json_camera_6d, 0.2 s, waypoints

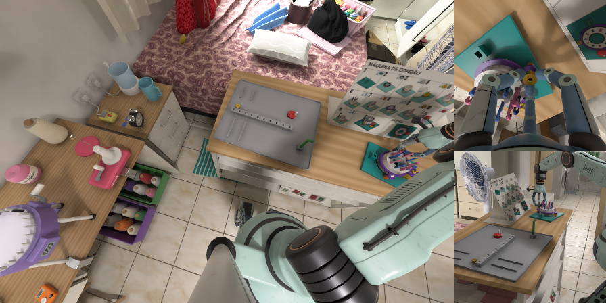R 793 -12 681, -1 36 93, 100 2 0, 20, tips 0 -18 146, 16 9 146, -16 9 147. Base. Camera 704, 0 -36 -93
{"arm": {"position": [0.793, -0.012, 0.681], "rotation": [0.016, -0.933, 0.360, 1.000, 0.018, 0.001], "gripper": 0.020, "thumb": [0.000, -0.018, 0.146], "index": [0.016, 0.009, 0.146], "middle": [-0.016, 0.009, 0.147]}, "base": [0.000, 0.000, 0.000]}

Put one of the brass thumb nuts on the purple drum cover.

{"arm": {"position": [0.793, -0.011, 0.686], "rotation": [0.016, -0.933, 0.360, 1.000, 0.017, 0.000], "gripper": 0.005, "thumb": [0.000, -0.014, 0.145], "index": [0.011, 0.006, 0.144], "middle": [-0.011, 0.006, 0.144]}, "base": [0.000, 0.000, 0.000]}
